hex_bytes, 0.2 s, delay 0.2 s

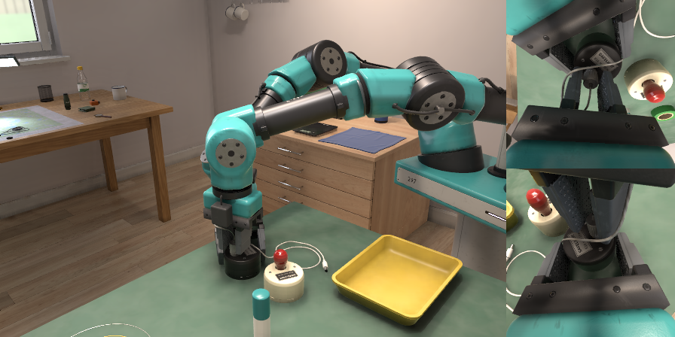R -36 448 702, 9 36 -93, -100 0 -10, 69. L -47 408 677, -1 100 1, 88 2 -48, 26. Camera 474, -1 36 93, 100 3 0

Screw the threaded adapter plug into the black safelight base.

800800801800800800677800801800800800800DAC
